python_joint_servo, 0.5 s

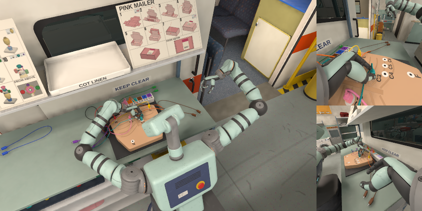R joints 87 117 -51 90 -47 113 129, 432 -362 199, -51 57 -64, 74 67 0, 16, tips 13 19 104, 13 59 105, 5 37 62. L joints 96 60 -50 98 149 -79 37, 517 33 75, -62 -35 -71, -53 85 5, 2, tips 10 -28 104, 13 -48 106, 6 -37 56. Torso joints 57. Base. Camera -226 263 1096, 58 -27 -76, -44 -90 -2
right.servo_j([1.510, 2.048, -0.889, 1.571, -0.825, 1.966, 2.256])
right.gripper.move(0.016)
right.move_thumb(0.013, 0.019, 0.104)
right.move_index(0.013, 0.059, 0.105)
right.move_middle(0.005, 0.037, 0.062)
left.servo_j([1.676, 1.049, -0.868, 1.708, 2.605, -1.377, 0.642])
left.gripper.move(0.002)
left.move_thumb(0.010, -0.028, 0.104)
left.move_index(0.013, -0.048, 0.106)
left.move_middle(0.006, -0.037, 0.056)
torso.move(0.057)
base.move(0.000, 0.000, 0.000)

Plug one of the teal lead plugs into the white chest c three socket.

right.servo_j([1.509, 2.052, -0.892, 1.573, -0.821, 1.966, 2.250])
right.move_index(0.013, 0.060, 0.105)
left.servo_j([1.709, 1.153, -0.822, 1.906, 2.622, -1.318, 0.771])
left.gripper.move(0.017)
left.move_thumb(0.013, -0.019, 0.104)
left.move_index(0.013, -0.060, 0.105)
left.move_middle(0.006, -0.037, 0.063)
